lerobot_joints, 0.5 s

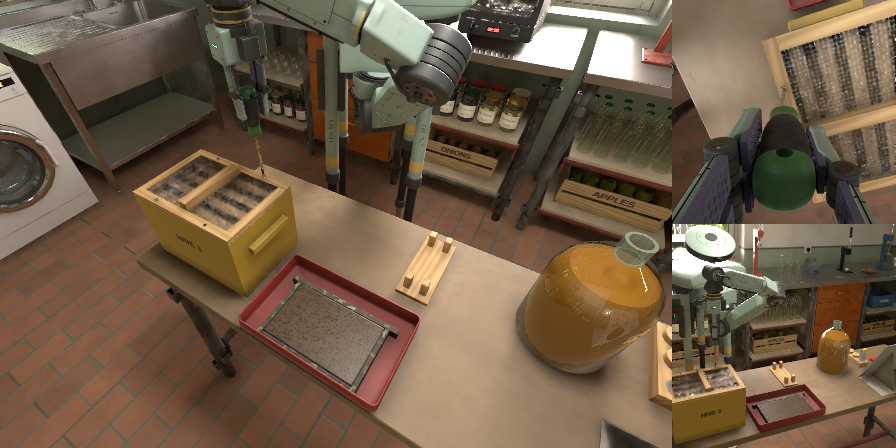R joints -21 124 54 105 45 109 30, 457 -252 373, 0 0 -100, 74 -67 0, 31. Torso joints 600. Base. Camera 1078 -5 686, -70 -9 -71, -12 99 -1
{"j1.pos": -21.4, "j2.pos": 123.9, "j3.pos": 54.2, "j4.pos": 104.6, "j5.pos": 45.5, "j6.pos": 109.1, "j7.pos": 29.9, "grip.pos": 26, "t1.pos": 600.2, "forward.pos": 0.0, "left.pos": 0.0, "turn_left.pos": 0.0}

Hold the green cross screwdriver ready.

{"j1.pos": -21.7, "j2.pos": 124.2, "j3.pos": 54.2, "j4.pos": 105.1, "j5.pos": 45.2, "j6.pos": 108.7, "j7.pos": -35.3, "grip.pos": 12, "t1.pos": 601.3, "forward.pos": 0.0, "left.pos": 0.1, "turn_left.pos": 0.0}
